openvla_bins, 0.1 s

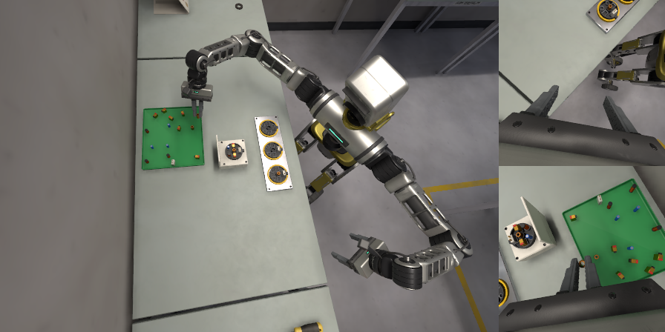R -210 -214 933, -14 71 69, -99 -12 -8, 12. L 320 269 768, -36 0 93, 77 -57 29, 84. Base. Camera 953, 10 -34 -93

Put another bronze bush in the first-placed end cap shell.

149 135 128 131 119 104 0 128 128 128 128 128 128 194 128 128 128
